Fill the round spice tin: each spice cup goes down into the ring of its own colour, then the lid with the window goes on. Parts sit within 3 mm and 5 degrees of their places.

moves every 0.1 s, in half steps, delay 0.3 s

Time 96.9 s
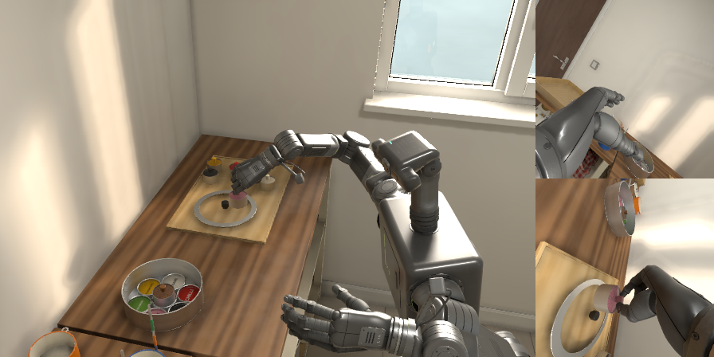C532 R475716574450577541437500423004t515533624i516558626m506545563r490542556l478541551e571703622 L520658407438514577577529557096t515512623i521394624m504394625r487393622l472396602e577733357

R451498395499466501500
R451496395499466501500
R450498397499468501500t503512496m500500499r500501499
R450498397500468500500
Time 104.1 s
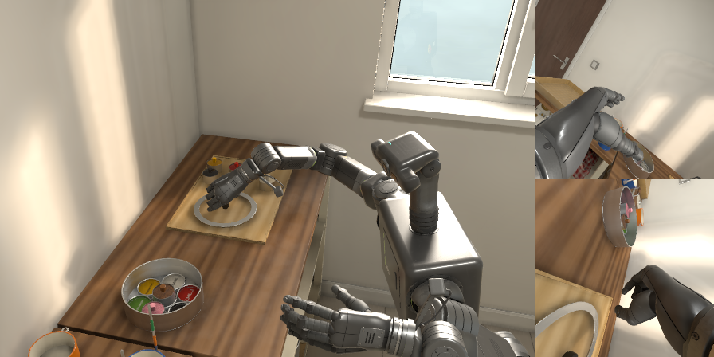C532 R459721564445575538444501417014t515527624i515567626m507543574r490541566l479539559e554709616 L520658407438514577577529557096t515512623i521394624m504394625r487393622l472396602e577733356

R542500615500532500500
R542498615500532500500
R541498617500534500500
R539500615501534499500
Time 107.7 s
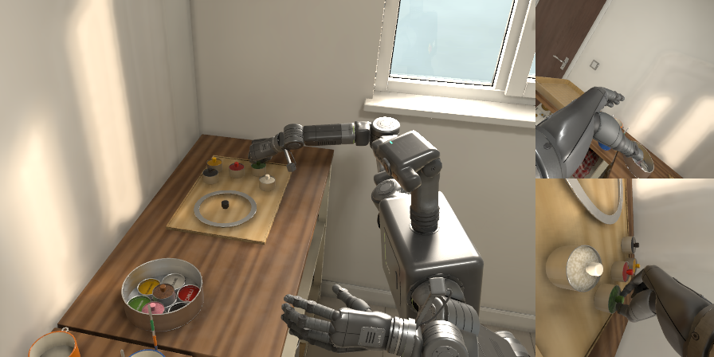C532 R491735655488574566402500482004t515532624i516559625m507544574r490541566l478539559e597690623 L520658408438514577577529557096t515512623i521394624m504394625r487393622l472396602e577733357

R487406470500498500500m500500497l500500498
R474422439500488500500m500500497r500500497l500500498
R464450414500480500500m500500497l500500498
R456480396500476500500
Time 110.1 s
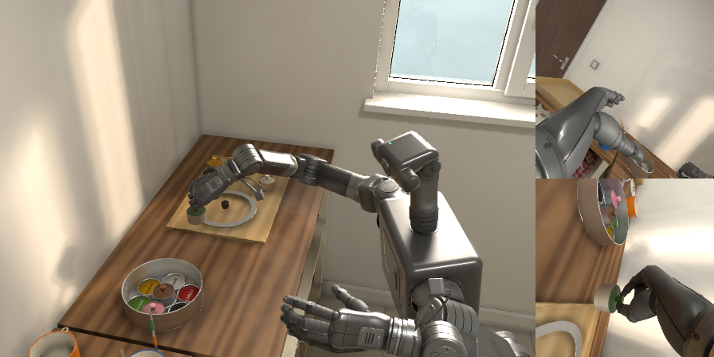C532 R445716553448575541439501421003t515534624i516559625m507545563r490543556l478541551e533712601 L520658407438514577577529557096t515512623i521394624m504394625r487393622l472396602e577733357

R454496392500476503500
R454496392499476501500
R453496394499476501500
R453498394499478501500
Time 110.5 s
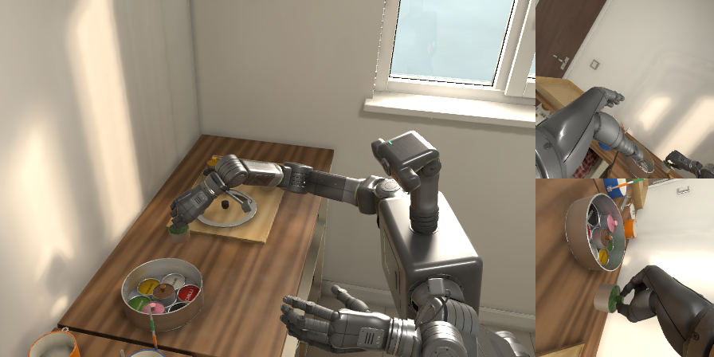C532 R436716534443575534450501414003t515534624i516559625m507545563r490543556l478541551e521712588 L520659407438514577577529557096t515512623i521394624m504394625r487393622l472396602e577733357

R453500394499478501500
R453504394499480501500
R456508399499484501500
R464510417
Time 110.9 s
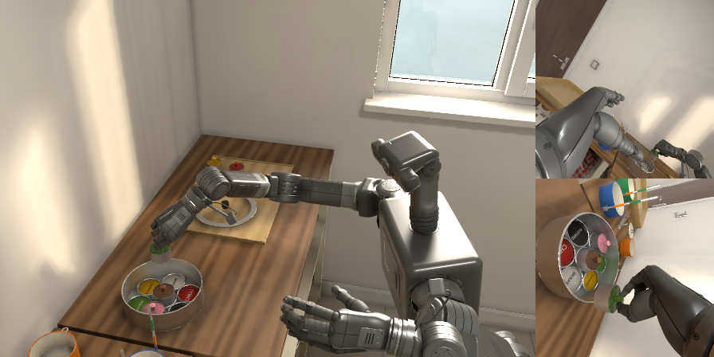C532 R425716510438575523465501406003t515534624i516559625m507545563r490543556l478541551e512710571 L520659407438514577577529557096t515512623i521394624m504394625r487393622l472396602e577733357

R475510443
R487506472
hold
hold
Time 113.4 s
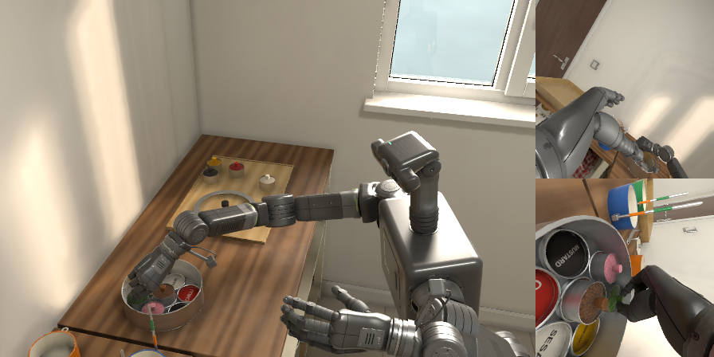C532 R415736487435574516475499403003t516534624i516559625m507545563r490543556l478541551e508716551 L520659407438514577577529557096t515512623i521394624m504394625r487393622l472396602e577733357

R501500501t501506499i501494499
Rt501500500i500499500
Rt500499500i500501500
Rt500498500i500502500
R501498501t500498500i500502500
R503490503t500497500i499503500
R503468503m500500501r500500501
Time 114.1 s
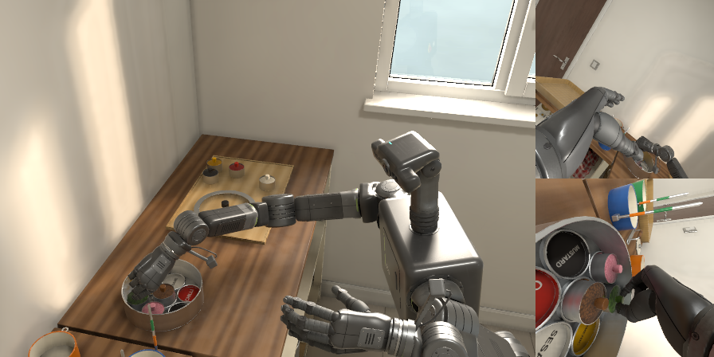C532 R415736487435575516475499403006t515532625i516560626m507545563r490543556l478541551e508716551 L520659407438514577577529557096t515512623i521394624m504394625r487393622l472396602e577733357

R502442504t500499500m500501504r500499504l500499504
R505424512t500498500i500503500m500500505l500499503
R507420528499504501500t500498500i500503500m499499508r500498506l501498506
R514444563500510500500r500499505l501499504
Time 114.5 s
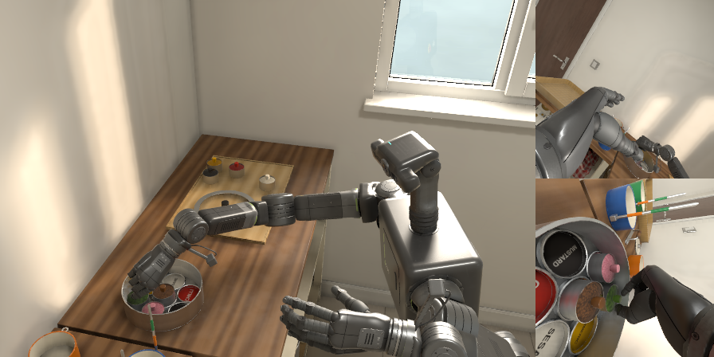C532 R415733487435575516475499403010t515529625i515563626m507545563r490542557l478541551e508715551 L520659407438514577577529557096t515512623i521394624m504394625r487393622l472396602e577733357

R520470595500516500500m500500502r500499505l501499504
R525492619500520500500m500500502r500500502e522508592
R527498623500522500500m500500502r500500502l500500502
R527500620500522500500m500499503
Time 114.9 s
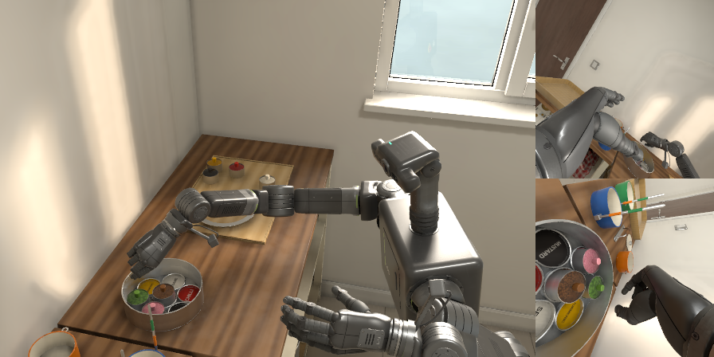C532 R417721494436574518472499404013t515527624i515567626m506544571r490540563l479539557e508710555 L520659407438514577577529557096t515512623i521394624m504394625r487393622l472396602e577733357

R526500622500522500500m500500502
R526500622501522499500
R526500625501522499500
R527498623500522500500
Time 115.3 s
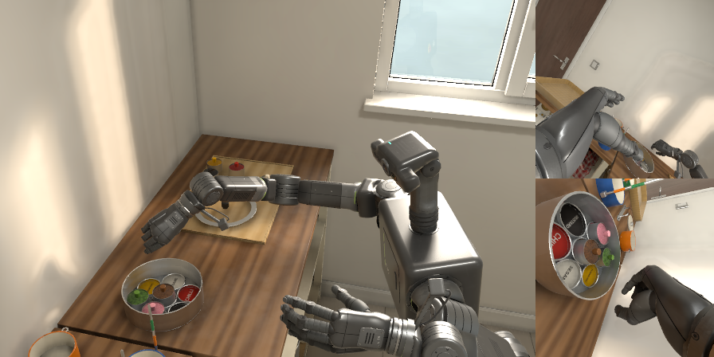C532 R421720518438574527458498409013t515527624i515567626m506543573r490540566l478539560e513712572 L520658407438514577577529557096t515512623i521394624m504394625r487393622l472396602e577733357

R527500623500522500500
R526498622501522501500
R526500622503522500500e549492559
R526500622501522499500
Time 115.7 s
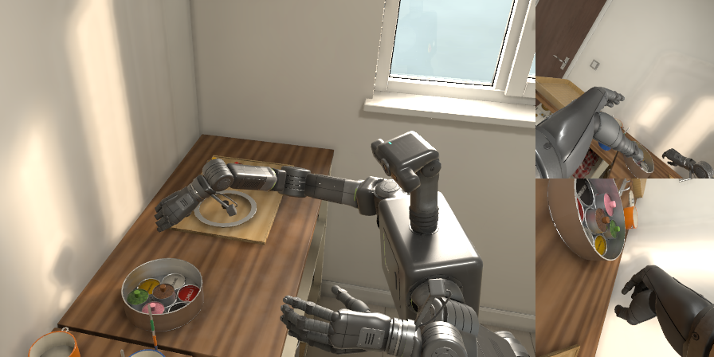C532 R426721542443574536446499416013t515527624i515567626m506544574r490540566l478539560e521714587 L520659407438514577577529557096t515512623i521394624m504394625r487393622l472396602e577733357

R526498622500520500500
R526498622500520500500
R526498622500522500500
R526498622501522499500
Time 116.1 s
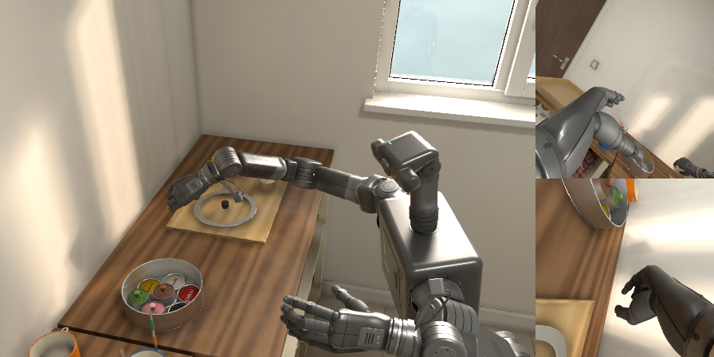C532 R431721565449574544434499425013t515527624i515567626m506544574r490540566l478539560e530713599 L520659407438514577577529557096t515512623i521394624m504394625r487393622l472396602e577733357

R524500620501522499500
R526500622501522501500
R526498622501522501500
R526498622500522500500
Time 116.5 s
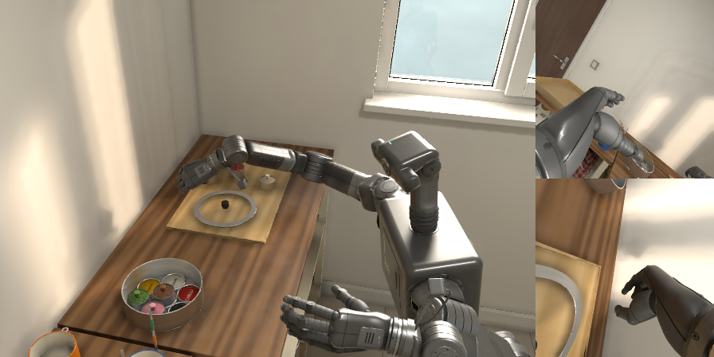C532 R436721589456574551424500435013t515527624i515567626m506544574r490540566l478539560e540712607 L520658407438514577577529557096t515512623i521394624m504394625r487393622l472396602e577733357

R527498620500520500500
R526498622500522500500e532484518
R526498622501522501500
R524500618501520501500
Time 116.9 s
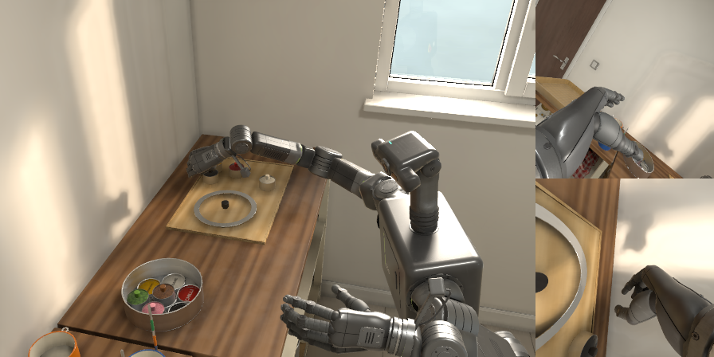C532 R440721613464574557415500447013t515527624i515567626m506544574r490540566l478539560e548711612 L520658407438514577577529557096t515512623i521394624m504394625r487393622l472396602e577733357

R524508618503518500500
R524516618501518499500
R524526612500516500500
R519530587
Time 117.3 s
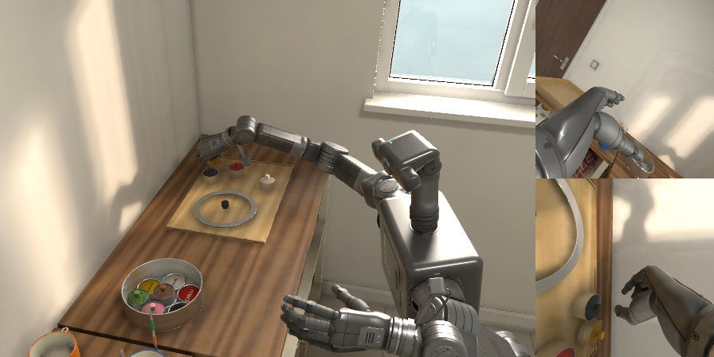C532 R445722634471574561410499457013t515527624i515567626m506544574r490540566l478539560e553708615 L520658408438514577577529557096t515512623i521394624m504394625r487393622l472396602e577733357

R515528559501504501500
R507516528
hold
hold
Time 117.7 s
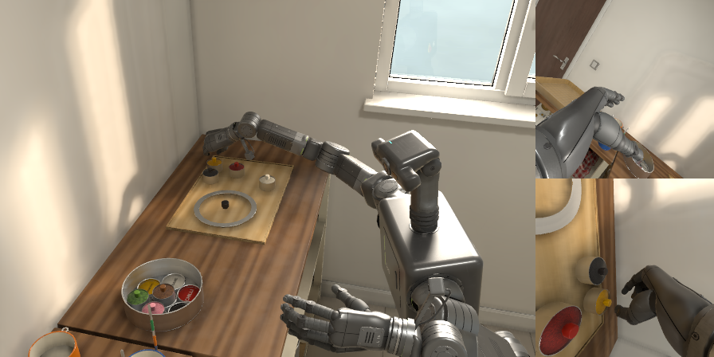C532 R449727656477574564406500467013t515527624i515567626m506544574r490540566l478539560e554708616 L520658408438514577577529557096t515512623i521394624m504394625r487393622l472396602e577733357

hold
hold
hold
R501496496
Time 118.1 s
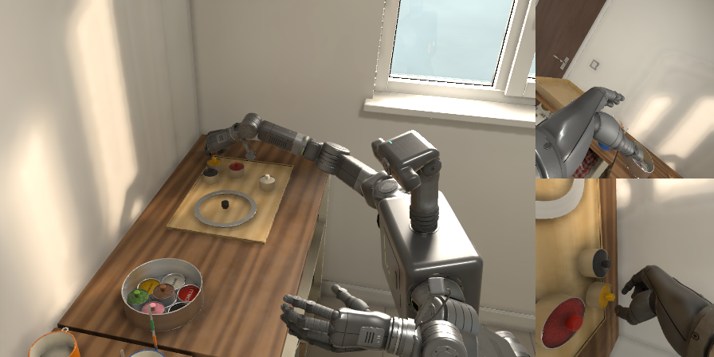C532 R450729659477573564406500467013t515527624i515567626m506544574r490540566l478539560e554709616 L520658408438514577577529557096t515512623i521394624m504394625r487393622l472396602e577733357

R500496494
hold
hold
hold
R500510503
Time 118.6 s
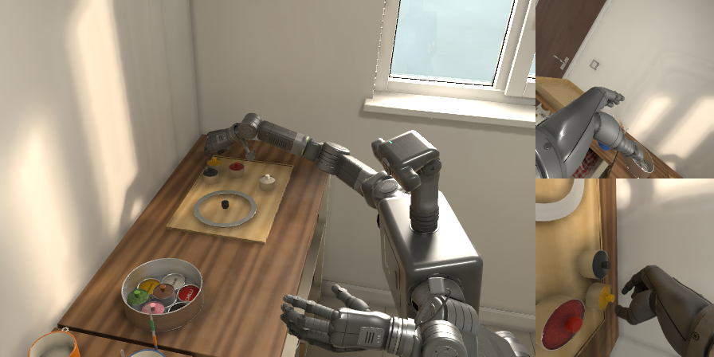C532 R449729659477573564406500467013t515527624i515567626m506544574r490540566l478539560e554709616 L520658408438514577577529557096t515512623i521394624m504394625r487393622l472396602e577733357

R498524506t500503500i500496500
R499530504t500505500i500494500
R499524501t500505500
R501514499t500505500i501494500
R501504499t500505500i501494500
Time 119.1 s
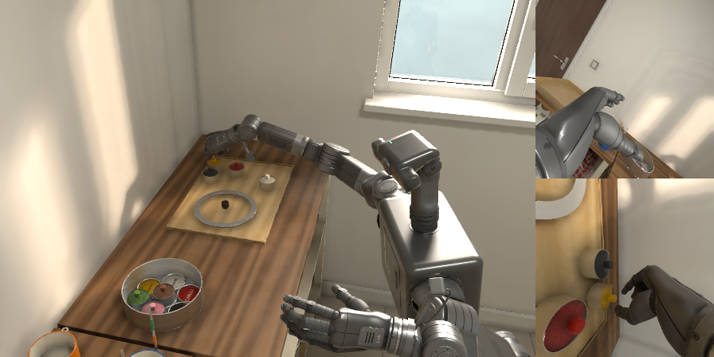C532 R449731659477573564406500467012t515528625i515566626m506544574r490540566l478539560e554710616 L520658408438514577577529557096t515512623i521394624m504394625r487393622l472396602e577733357

Rt499500500i501494500
Rt500504498i500495498
Rt501509497i501492496m500500498r500500498l501500498
R501494499t502514496i502490496m500500497r500500497
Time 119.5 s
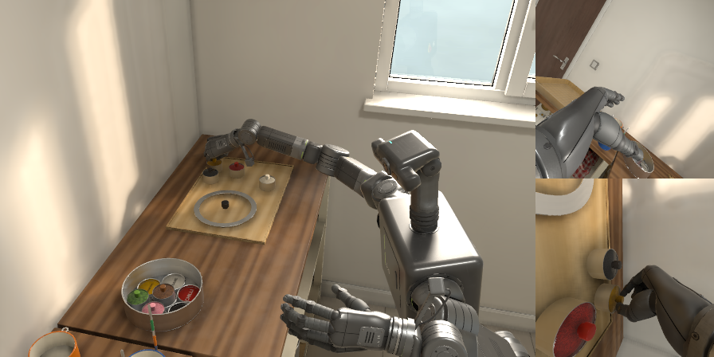C532 R449735660477573564406500467005t515532625i516560626m506544574r490540566l478539560e554711616 L520658408438514577577529557096t515512623i521394624m504394625r487393622l472396602e577733357

R501474499l501500497
R500448497m500500497r500500497
R499418486t501511497i501489496m500500497r500500497l501500497
R495404469500498500500t501510497i501488496m500500497
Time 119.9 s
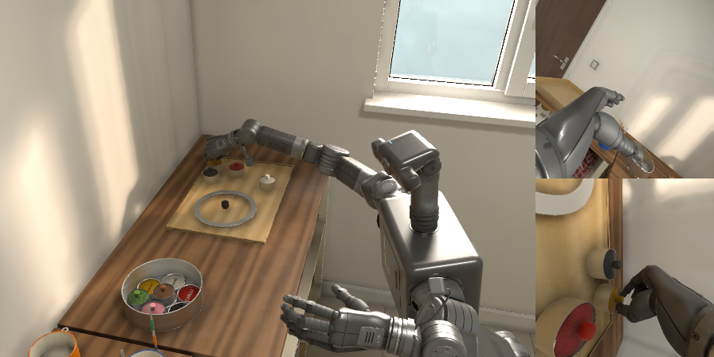C532 R449735660477573564406500467003t515533624i516559625m506544573r490540564l479539558e554711616 L520658408438514577577529557096t515512623i521394624m504394625r487393622l472396602e577733357

R489420437500490500500m500500497r500500497l500501498
R485448409501482499500m500500497l500500498e499490499
R482476388501478499500e506496502
R482490382500478500500i502489496m500500497r500501497l500501498
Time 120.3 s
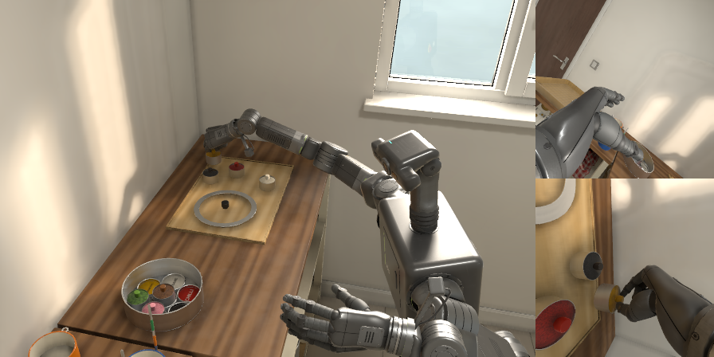C532 R448722657477573564406500467003t515534624i516559625m506544569r490540561l479539555e552707615 L520658408438514577577529557096t515512623i521394624m504394625r487393622l472396602e577733357

R480498381500478500500
R480498381500478500500
R477498381500478500500m500501498r500501499l500501499
R479496382497478500500
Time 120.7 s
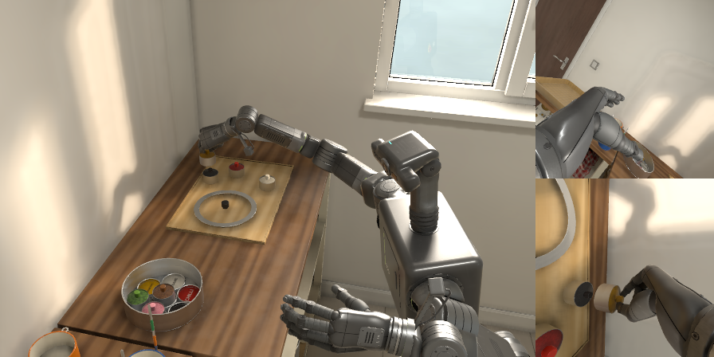C532 R445716641471573562410501456003t515533624i516559625m507544566r490540559l479539553e552706615 L520658408438514577577529557096t515512623i521394624m504394625r487393622l472396602e577733357

R480496384497478500500
R480496384500478500500t502511496r500501499
R479498379500478500500
R479498382500480500500
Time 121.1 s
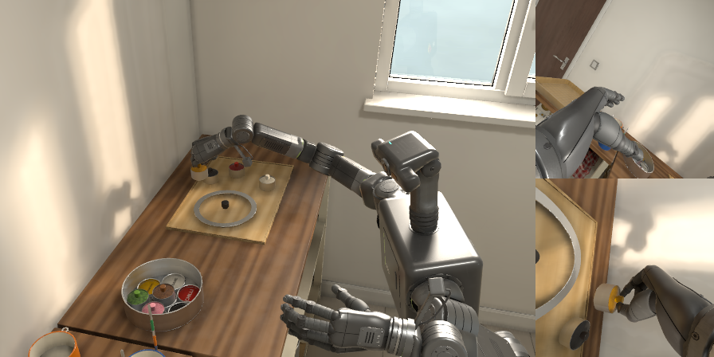C532 R440716615461573556418500442004t515533624i516559625m507545563r490542557l478541552e548708613 L520658408438514577577529557096t515512623i521394624m504394625r487393622l472396602e577733357

R480496384500480500500e461504471
R480496384500478500500e457500467
R479496382499478501500e455500463
R480498384499478501500
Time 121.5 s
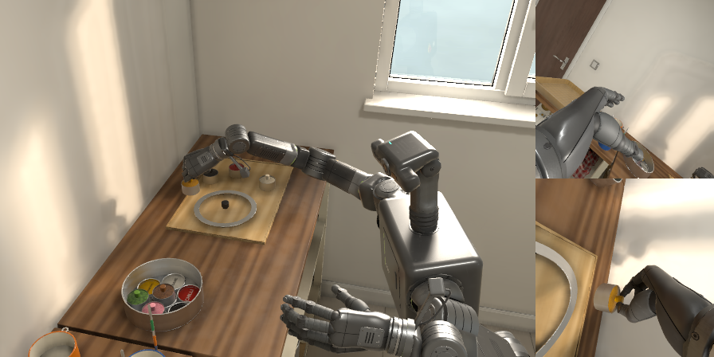C532 R436716592453573550427500431004t516533624i516559625m507545563r490542556l478541551e541710608 L520658407438514577577529557096t515512623i521394624m504394625r487393622l472396602e577733357

R479498382499478501500
R480498384500478500500
R479498382500478500500
R480496384500480500500
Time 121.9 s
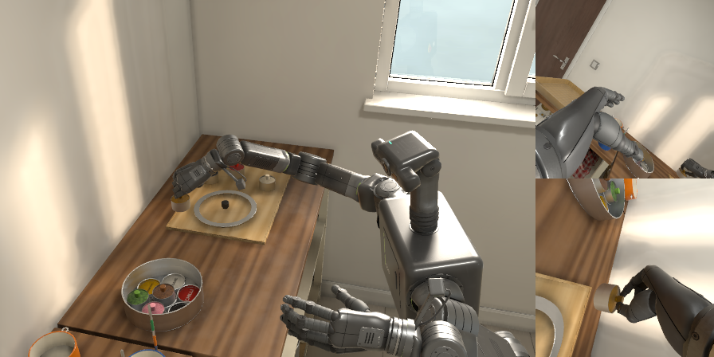C532 R431715569446573542438500422004t516533624i516559625m507545563r490542556l478541551e532711601 L520658407438514577577529557096t515512623i521394624m504394625r487393622l472396602e577733357

R480496384500480500500
R481496386500480500500
R481498386499478501500
R481500386499480501500
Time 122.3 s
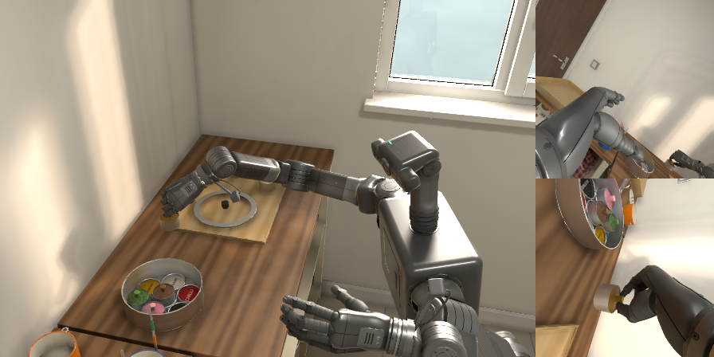C532 R427716545441573534450500413004t516533624i516559625m507545563r490542556l478541551e523711590 L520659407438514577577529557096t515512623i521394624m504394625r487393622l472396602e577733357

R479506388499482501500e465490428
R479508391500486500500
R483510410
R491510438
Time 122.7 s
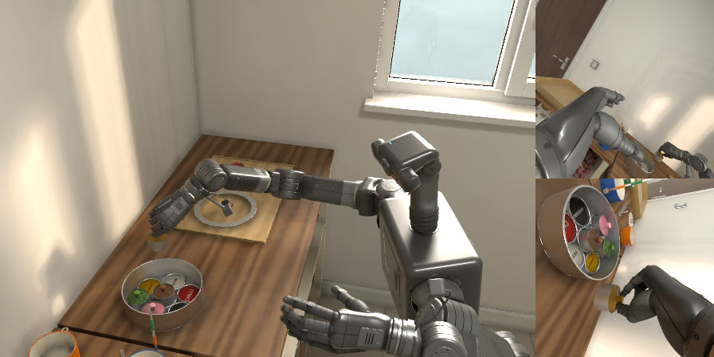C532 R422716522437573526462500407004t516533624i516559625m507545563r490542556l478541551e515711577 L520659407438514577577529557096t515512623i521394624m504394625r487393622l472396602e577733357

R497506470
hold
R501496501499498501500
R502496504
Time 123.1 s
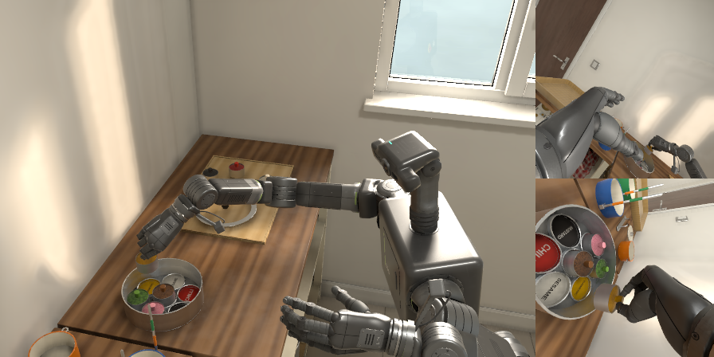C532 R419718504436573522468501405004t516533624i516559625m507545563r490542556l478541551e510709564 L520659407438514577577529557096t515512623i521394624m504394625r487393622l472396602e577733357

hold
hold
hold
hold
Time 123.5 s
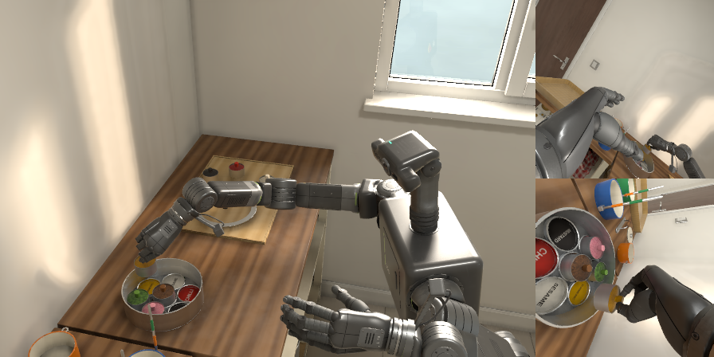C532 R419718502435573521469500405004t516533624i516559625m507545563r490542556l478541551e510709563 L520659407438514577577529557096t515512623i521394624m504394625r487393622l472396602e577733357

R503498505
hold
R503498505
hold
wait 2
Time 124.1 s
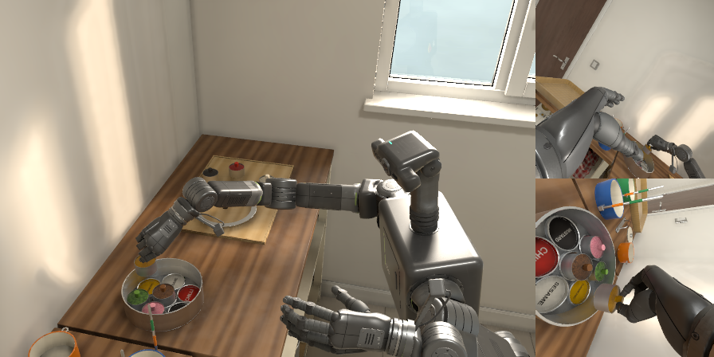C532 R419719503435573521469500405004t516533624i516559625m507545563r490542556l478541551e510709564 L520659407438514577577529557096t515512623i521394624m504394625r487393622l472396602e577733357

R501518501
R503540500
R503564500499502501500
R501566501
R501554501500500503500
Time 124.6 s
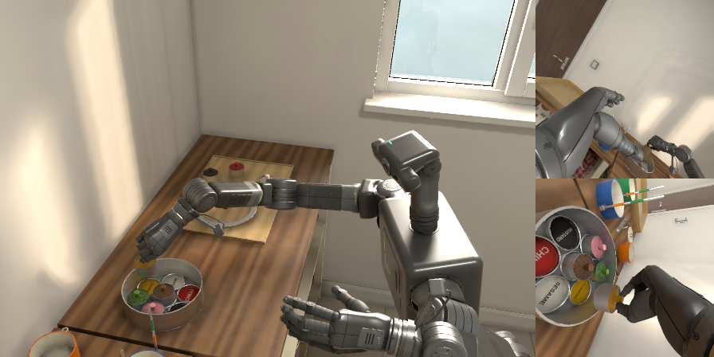C532 R419721503435573521469500405004t516533624i516559625m507545563r490542556l478541551e510710564 L520659407438514577577529557096t515512623i521394624m504394625r487393622l472396602e577733357

R501534501
R503520503
R503516503
R503510503
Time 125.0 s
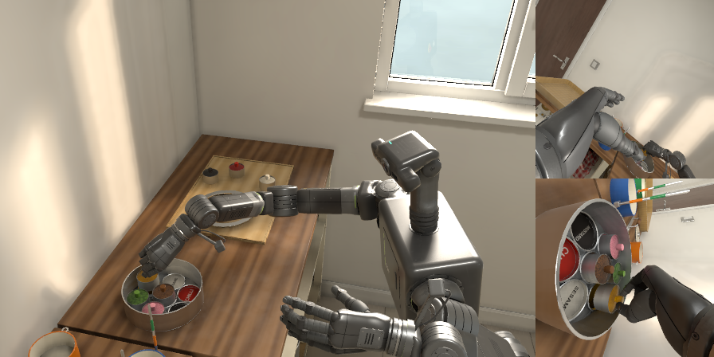C532 R419732503435573521468499405004t516533624i516559625m507545563r490542556l478541551e511717565 L520659407438514577577529557096t515512623i521394624m504394625r487393622l472396602e577733357

hold
R501498501
hold
hold
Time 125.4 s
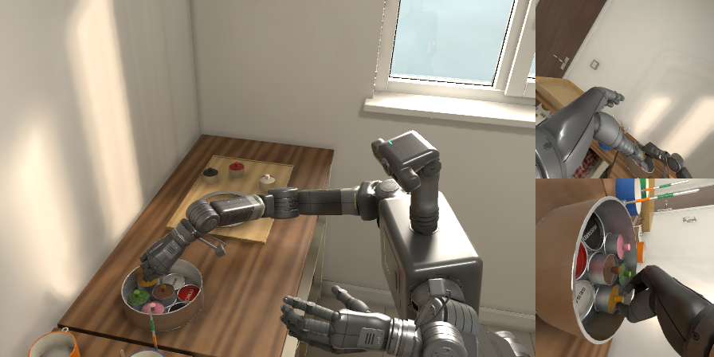C532 R419736503434572521468499405004t516533624i516559625m507545563r490542556l478541551e512719566 L520659407438514577577529557096t515512623i521394624m504394625r487393622l472396602e577733357

R501498501t501506499i501495499
R501500501t500501500i500499500
Rt500499500i500501500
Rt500498500i500501500
R503496503i500502500
R503490503t500497500i499503500
R503470503
R502448504t500499500m500498503r500500503l500499501
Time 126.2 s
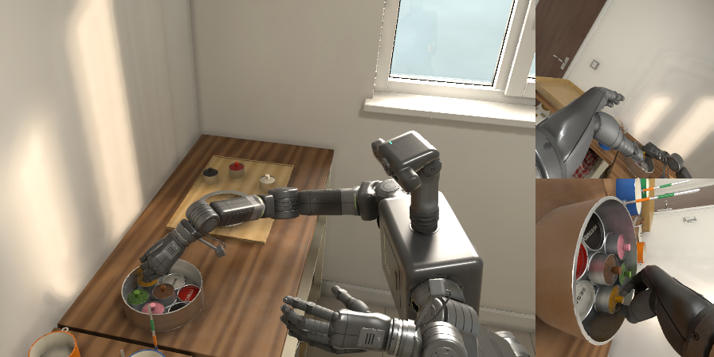C532 R419736503434572521468499405007t515531624i516560626m507545563r490542556l478541551e512719566 L520659407438514577577529557096t515512623i521394624m504394625r487393622l472396602e577733357

R505426510t500498500i500504500m500499503r500499504l501497503
R508420524500504500500m500499507r500497504l501498505
R520442555499510499500i500503500m500501505r500498505l500499503
R532470585499518499500m500500504r500500504l500500502e522490565
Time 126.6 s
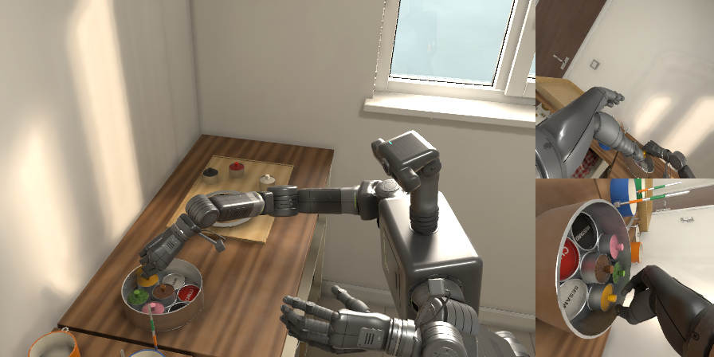C532 R419730503434572521468499405010t515529624i515563626m507544564r490542557l478541552e511717565 L520659407438514577577529557096t515512623i521394624m504394625r487393622l472396602e577733357

R539492607499522499500t500499500m500500502r500500504l500500502
R542496612500522500500m500500502
R542498612499522499500m500500502r500500502
R540500611499522499500m500500502l501500502
